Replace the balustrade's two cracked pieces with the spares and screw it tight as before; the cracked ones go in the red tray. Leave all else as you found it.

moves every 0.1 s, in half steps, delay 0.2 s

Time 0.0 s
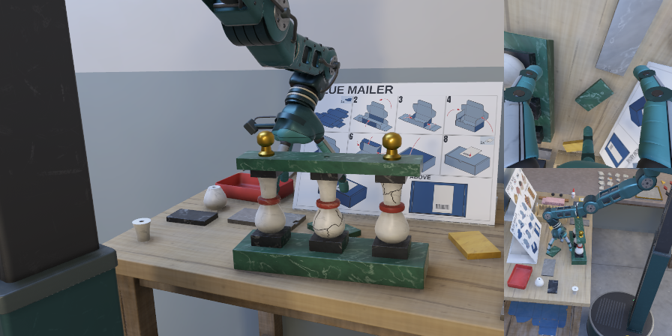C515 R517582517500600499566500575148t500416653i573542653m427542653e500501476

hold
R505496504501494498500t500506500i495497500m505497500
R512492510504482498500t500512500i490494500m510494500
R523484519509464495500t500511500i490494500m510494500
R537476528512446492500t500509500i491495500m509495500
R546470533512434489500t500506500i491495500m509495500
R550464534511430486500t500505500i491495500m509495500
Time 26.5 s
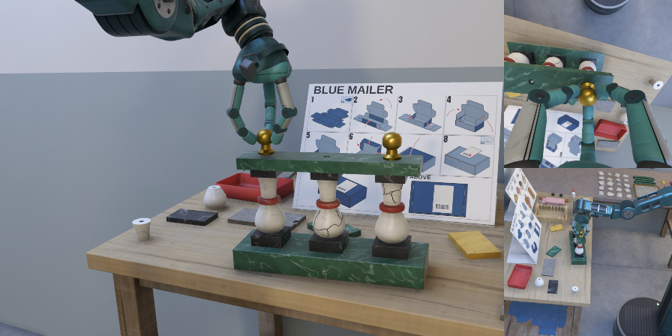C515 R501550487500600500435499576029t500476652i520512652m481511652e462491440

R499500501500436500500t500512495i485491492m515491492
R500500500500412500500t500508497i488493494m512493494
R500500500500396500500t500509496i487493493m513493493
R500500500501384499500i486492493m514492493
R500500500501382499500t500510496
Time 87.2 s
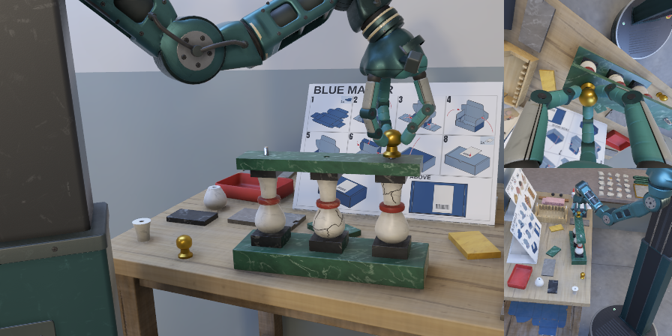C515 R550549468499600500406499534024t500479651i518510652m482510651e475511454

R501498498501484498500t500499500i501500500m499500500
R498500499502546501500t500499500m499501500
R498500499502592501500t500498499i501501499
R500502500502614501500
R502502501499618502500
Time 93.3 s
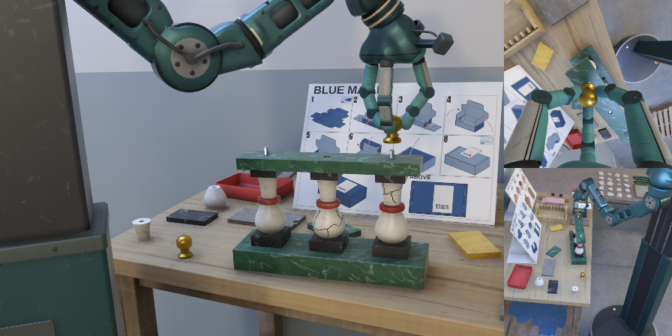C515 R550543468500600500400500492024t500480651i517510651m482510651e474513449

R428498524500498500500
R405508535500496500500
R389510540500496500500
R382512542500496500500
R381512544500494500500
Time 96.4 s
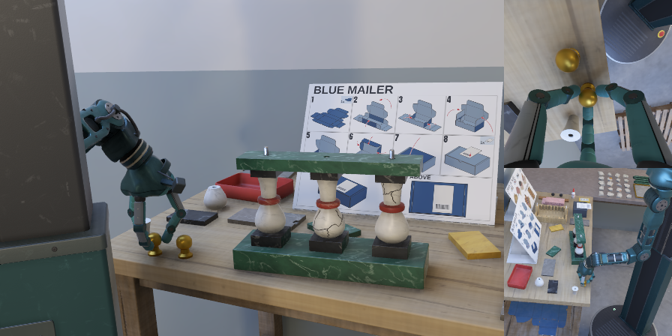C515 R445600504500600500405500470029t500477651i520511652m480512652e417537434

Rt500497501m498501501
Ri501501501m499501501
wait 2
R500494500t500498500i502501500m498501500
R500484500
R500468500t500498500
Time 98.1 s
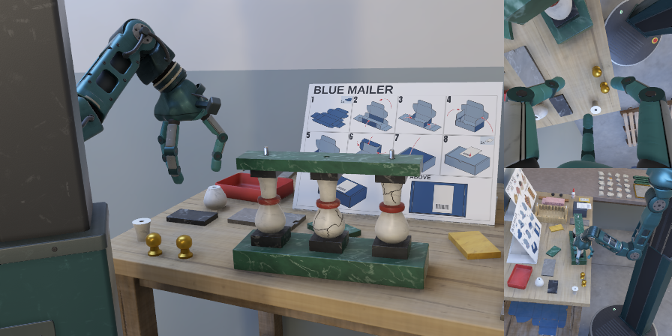C515 R468564503503600500403502477086t500448653i544526653m456526653e422536444

R606450466496506499500
R612464458496506499500
R613476454500504500500
R613486454502502501500
R611490453503502502500
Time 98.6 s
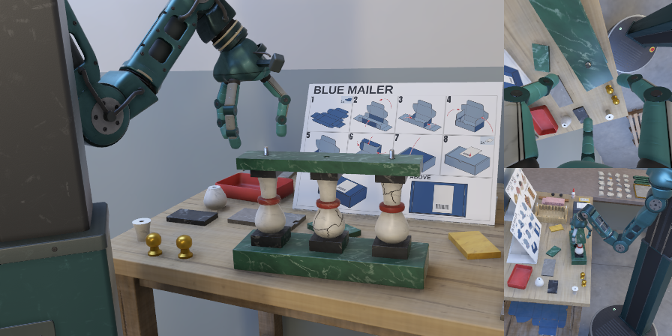C515 R493550495503600497402502483101t500441653i551529653m449529653e438532455

R604492457
R589496463504502501500
R563498475
R538498486
R516498495
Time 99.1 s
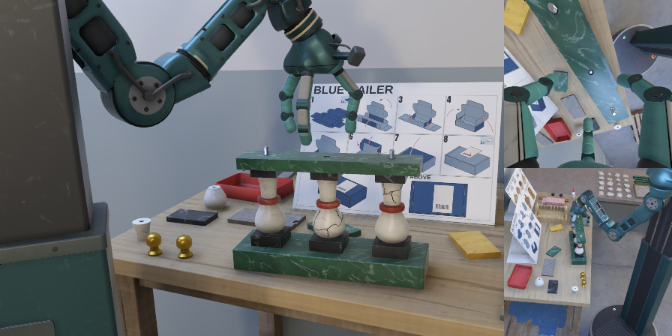C515 R524548483499600500401499485101t500441653i551529653m449529653e456525454

hold
R497500500500500500500
hold
hold
R500506500
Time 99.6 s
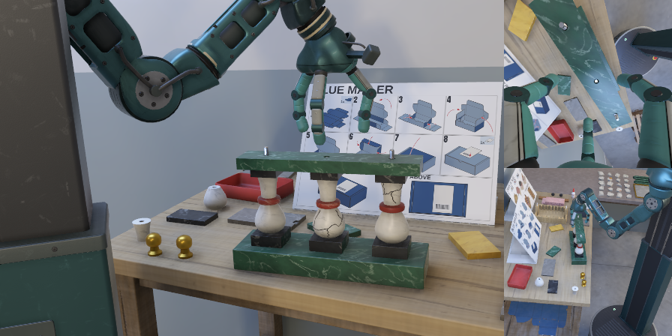C515 R527547482500600500401500484101t500441653i551529653m449529653e459523454

R498516499
R498538499
R498554499t500504500i498499500m502499500
R498550499t500509500i493496500m507496500
R500536500t500512500i490494500m510494500
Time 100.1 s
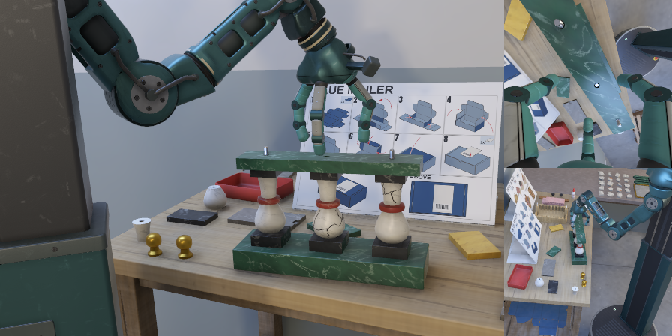C515 R527553481499600500401499484101t500441653i551529653m449529653e457524453

R500518500t500510500i490494500m510494500
Rt500511500i501500500m510494500
Rt500512500m510494500
Rt500502499i496498499m503498499
R500500503t500512497i478487496m516491495
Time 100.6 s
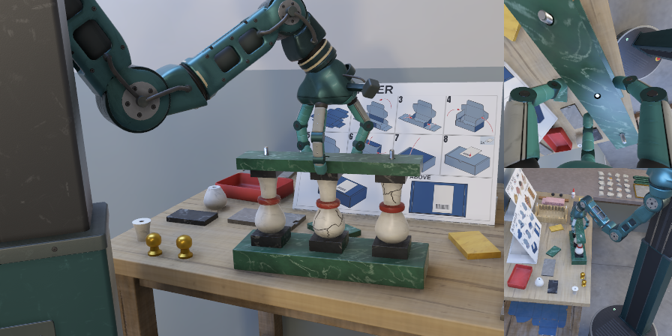C515 R527560481500600500401500484076t500457653i545526653m462522653e454526451

Rt500523492i462478488m529483487
Rt500532487i454474479m538478479
Rt500526489i453473478m533481482
Rt500520491i453473479m528484484
Rt500515493m525487486
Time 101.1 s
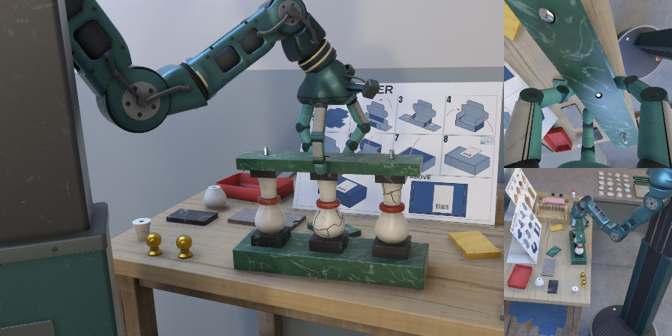C515 R527560482500600500401500484054t500473649i545526652m476514649e454526452

R500496497m525488486
R500482497m526488486
R500462497m526489486
R500434497m527490486
R498416499m527491486
R492414511t501514494m527491486
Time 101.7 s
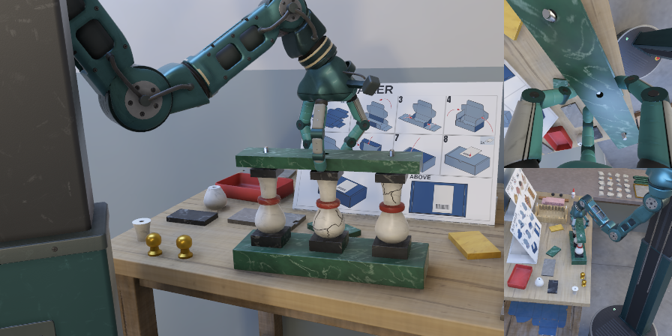C515 R527557482499600500401499484053t500474649i546526653m477513649e455526452

R483436527t501514494m527492486
R468476551t501514494m528493486
R455512571499502502500t501514494m528493486
R445538581t501514494m528494486
R441552583498504499500t501513494m528494486
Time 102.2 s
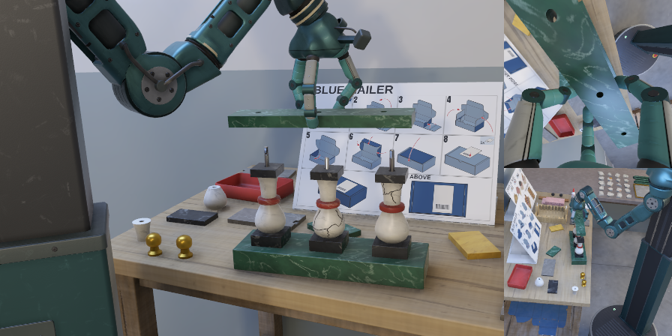C515 R524542485500600501401500485053t500474649i546527653m477513649e459522457

R438564578t501513494m528495486
R438570571t501513494m528495486
R439580559500498500500t501513495m528496487
R442588549500494500500t501512495i452473478m528496487
R444596533499492502500t501512495i452473478m528497487
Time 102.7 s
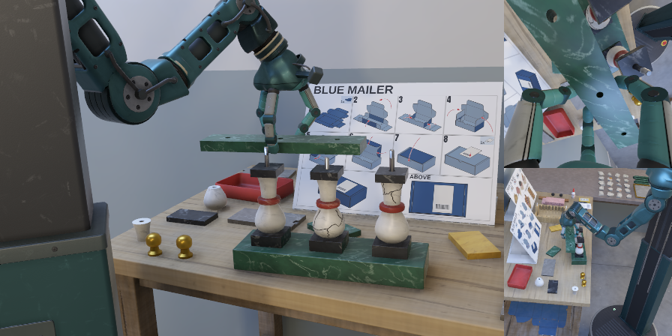C515 R508558509500600500401500487053t500474649i546526653m477513649e447526463

R446600520500490503500t501512495i452473478m528497487
R452594512502490501500t501512495i452473478m527498487
R458580506500490500500t501512495i452473478m527498488
R469554505500492500500t501511495i452473478m527499488
R480532503t501511495i452473478m527500488
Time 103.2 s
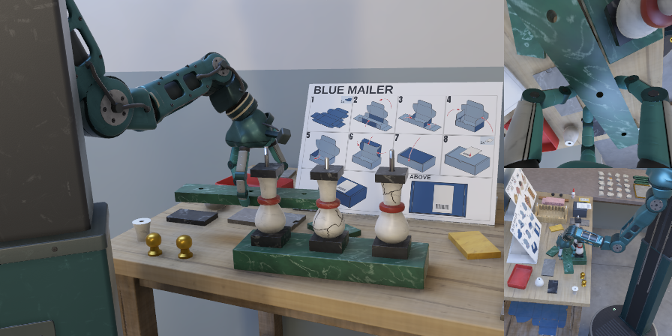C515 R493586518500600500402500480053t500474649i546526653m477513649e437530461

R492512501500498500500t501510495i452473478m527500488
Rt501510496i452473478m527501488
Rt501510496i452473478m527501489
Rt500518491i452472479m526485484
hold
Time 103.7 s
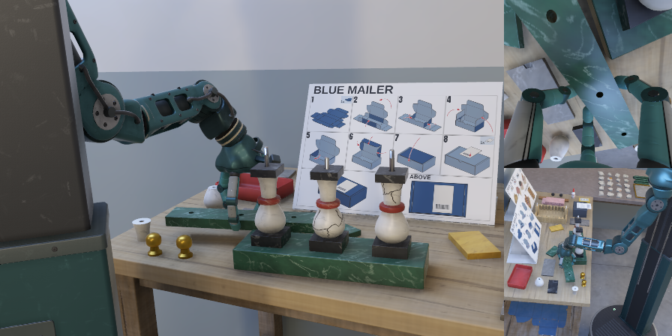C515 R488595519500600500403500476053t500474649i546526652m477513649e435531460

hold
Rt500516492
R500492500
hold
hold
hold
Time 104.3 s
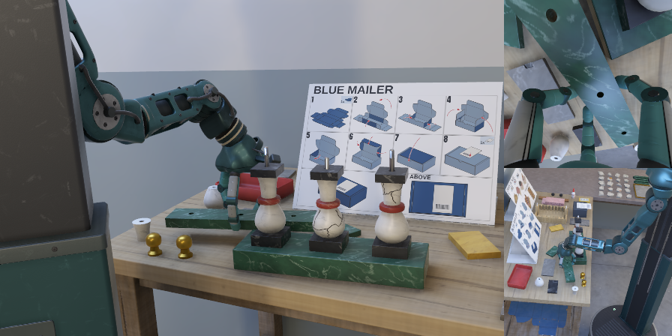C515 R488595519500600500403500476052t500476648i546527653m478513649e435531460

R500498500496500502500
R500506500
R500522500498500503500
R500534500496502505500
R500530500
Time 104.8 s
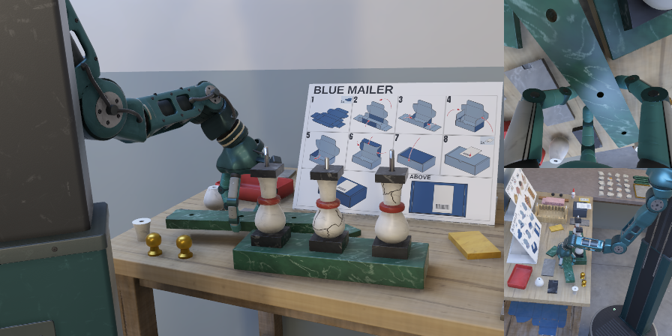C515 R488597519499600499403498476052t500476648i546527653m478513649e435530461

R500524500500500500500m524486485
R498512499t500505498i461478488m514492493
Rt500485504i483490498m492505502
Rt500471505i499500500m475514504
Rt500469503i501501499m472516503
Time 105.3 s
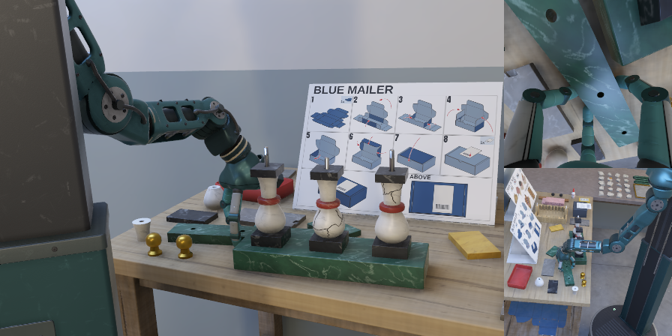C515 R489604519497600498403497476052t500475648i547527653m479512649e437529463

Rt500473501m474515501
Rt500484499i502501499m490506499
Rt500498500i501501500m499501500
Rt500505500
Rt500507500
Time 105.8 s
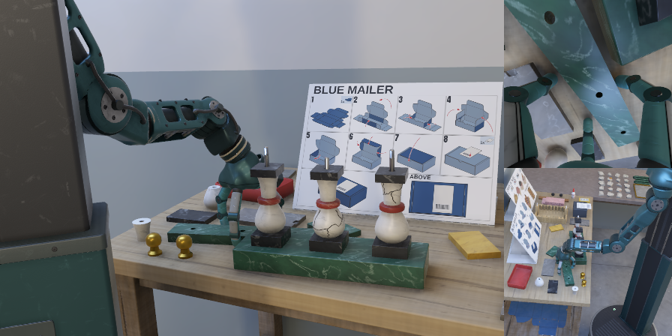C515 R489604519497600498403497476100t500438652i548528652m449529652e437529463

Rt500506500i499500500
R500502500t500504500
hold
Rt500503501
R498500499t500499501i502501501m498501500
R498488499t500497501i503502501m497502500
R498472499t500496500i503502500
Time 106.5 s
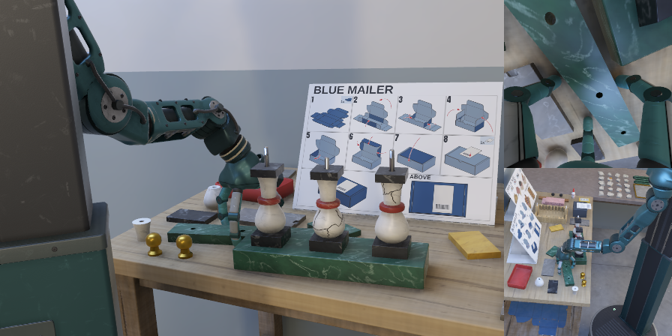C515 R489604519497600498403497476094t500445652i548528652m452528653e437529463

R500446503
R502426501
R510414497497502500500
R522410494496506499500t500503500i497498500m502499500
R548406488493516500500t500509500i492496500m507496500
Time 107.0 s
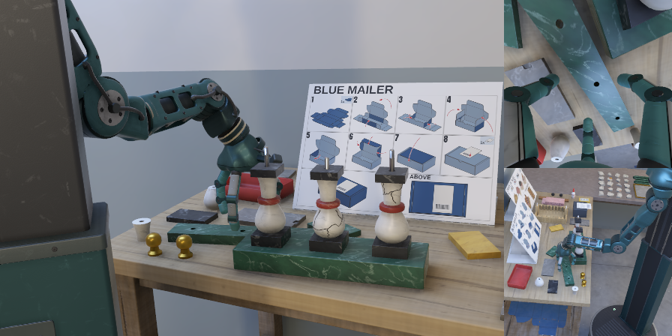C515 R489595519497600498403497476101t500442653i551530652m449529653e436530461

R574406480488524499500t500512500i489494500m510494500
R588408471488528499500t500510500i489494500m510494500
R594412457490530497500t500505500i495497500m505497500
R592424439495530496500t500508498i489493498m511493498
R590434422499528494500t500502500i498499500m502499500
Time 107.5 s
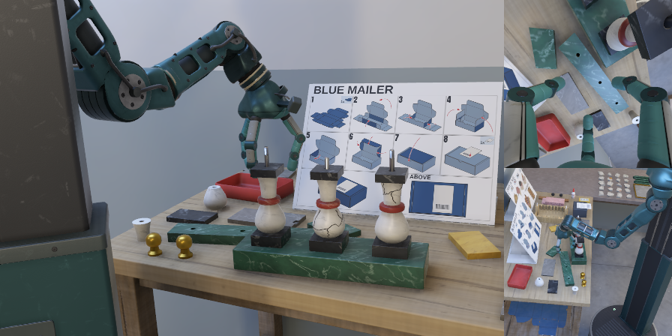C515 R503568515498600492400497493080t500452653i542524652m458525653e446524468

R586446409504526495500t500505499i494496499m506496499
R585456404505524496500t500500501i502501501m499501501
R586468399507524498500
R586478399507522498500i502501501
R581486403507518498500
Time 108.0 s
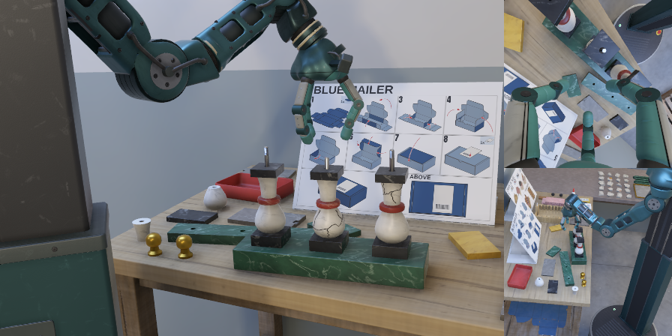C515 R528551493499600493402500519064t500459652i535520652m465520652e461518465

R571490413505514496500
R552494436504510498500
R530496462504508498500
R515498483
hold
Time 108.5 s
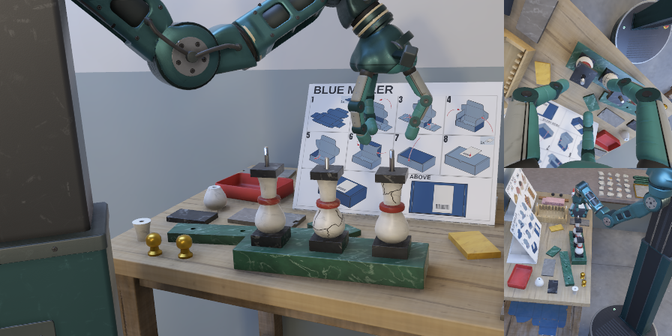C515 R548547470499600500406499534068t500458653i537521653m463521653e473512454

hold
hold
hold
hold
R499506502
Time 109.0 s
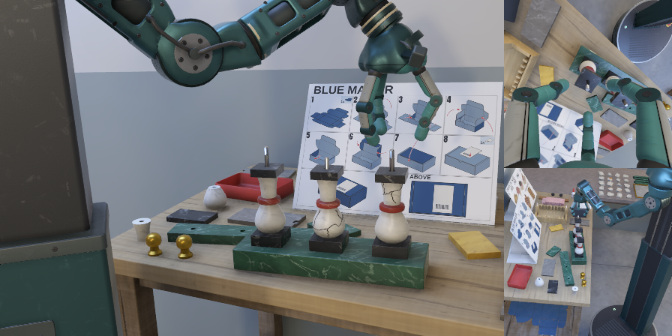C515 R550547467500600500407500536068t500458653i537521653m463521653e474512453

R499516502
R499534502
R500550500498498499500t500501500m501500500
R500558500t500506499i493496499m507496499
R500554500500500500500t500503500i498499500m502499500
R499540502t500507500i494497500m506497500
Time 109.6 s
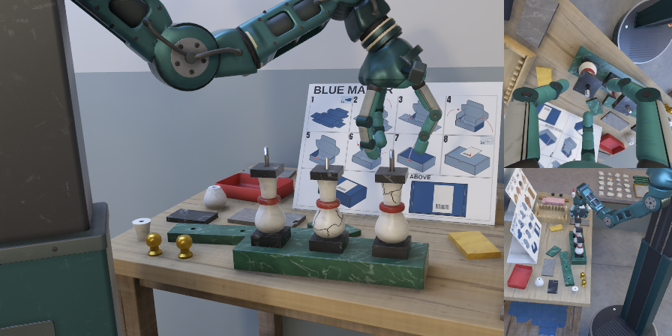C515 R550554468500600500406500535068t500458653i537521653m463521653e473513453

R500526500t500510500i492495500m508495500
R500512500t500504499i494497499m506497499
Rt500510497i486492495m514492495
R498500499t500515494i478487490m522487490
Rt500517494i476486489m525486489
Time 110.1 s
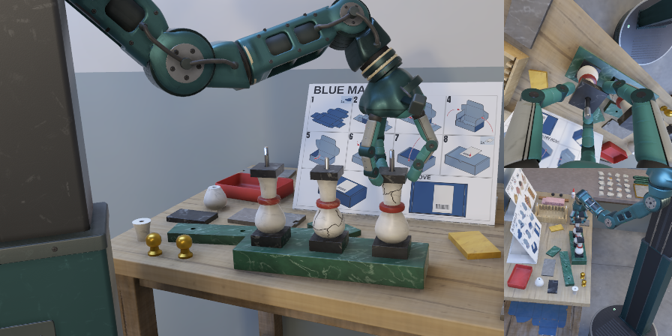C515 R550564468500600500406500535050t500469652i530517653m470517653e471515452

R500498500t500514494i476486489m524486489
R500488500
R500472500m524486489
R500452500
R500434500t500513495
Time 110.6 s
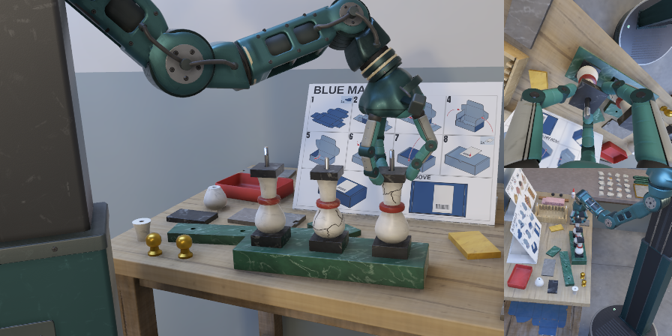C515 R550563468500600500406500535046t500472651i528516652m472516652e471515452

R500428500
R497430500
R484440505499500502500
R466452512
R437476521498502503500
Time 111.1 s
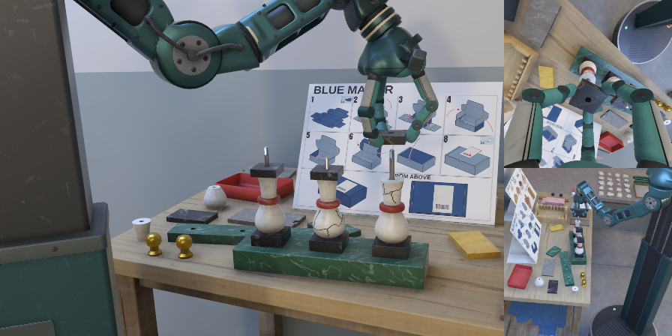C515 R549547468500600500407500535046t500472651i528516652m472516652e474512453

R414496529
R398508537
R393514541500500503500i476487489m525487489
R392522542i475487489m525487489
R395528542502500501500i475488489m525487489
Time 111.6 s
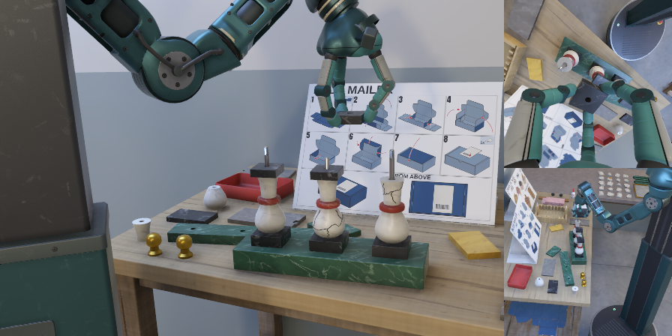C515 R531541474500600499407500536046t500472651i528516652m472516652e465519456

R404528539500498500500i475488489m525487489
R419522532500498500500i475488489m525488489
R443516523i475488489m525488489
R467510515i475488489m525488489
R485506507i475488489m525488489
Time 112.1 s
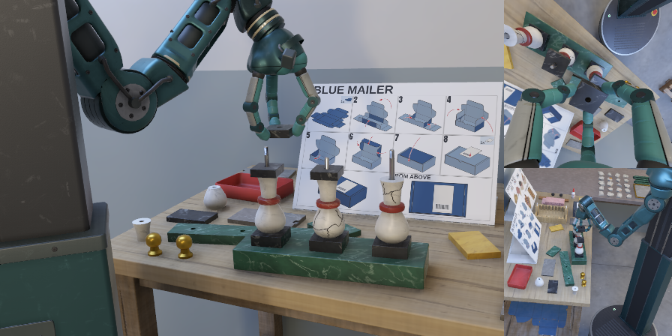C515 R505547485500600500407500536046t500472651i528516652m472516652e447528457

Ri475488489m525488489
R500500500i475488489m525488489
Ri475488489m525488489
Ri475488489m525488488
Ri475488489m526488488
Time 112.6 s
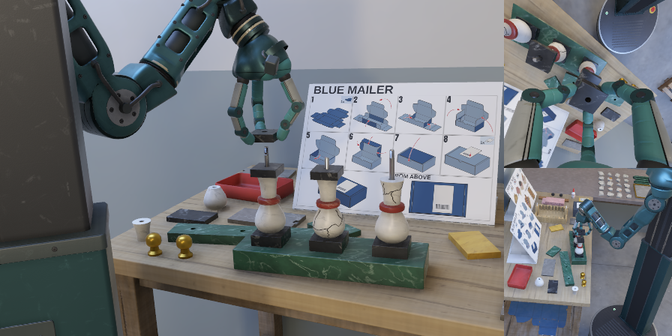C515 R500549486500600500407500536046t500472651i528516652m472516652e444529457

Ri475488489m526488489
Ri475488489m525489489
Ri475489489m526489489
R499500502i475489489m526489489
Ri475489489m526489489
Ri474489489m526489489
R500502500i474489489m526489489
